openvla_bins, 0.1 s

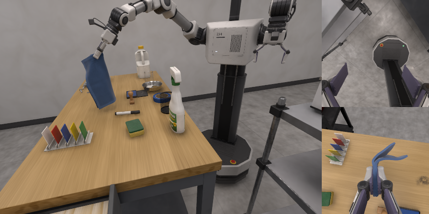R -323 -260 817, -56 82 11, -39 -39 83, 5. L 489 -202 739, 7 89 45, -83 -20 52, 96. Camera 1339, -7 -89 -45

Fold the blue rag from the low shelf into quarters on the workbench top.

128 128 128 128 128 128 0 128 128 128 128 128 128 255
